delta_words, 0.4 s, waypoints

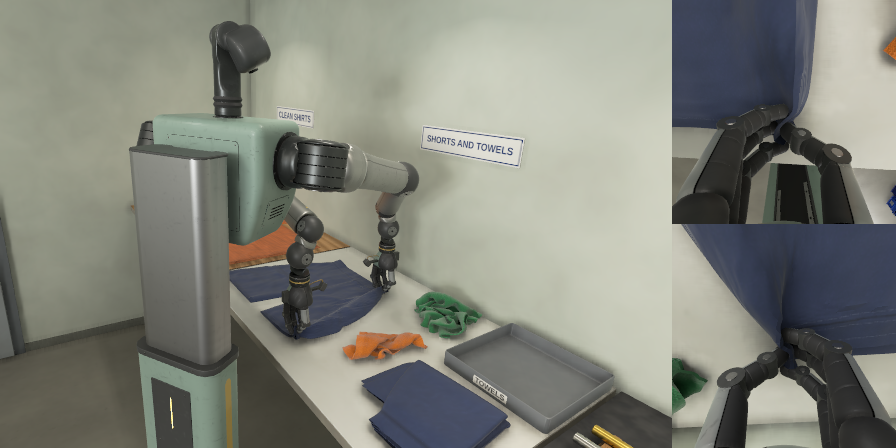R 211 693 1463, 2 100 1, -56 0 83, 1, tips 0 -4 141, 23 5 144, 0 15 147, -23 1 142. L -79 680 1133, 0 100 1, 55 1 -83, 1, tips 0 4 141, 23 -4 143, 0 -14 147, -23 0 142. Base. Camera 722, 1 30 95, 100 -5 0

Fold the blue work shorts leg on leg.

R left 2 up 16 away 3 tipright 2 close 1t500515492i500493497m500484494r500497499 L left 7 up 34 away 10 tipnear 1 close 1t500485492i500507498m500517494r500502500 B500500500
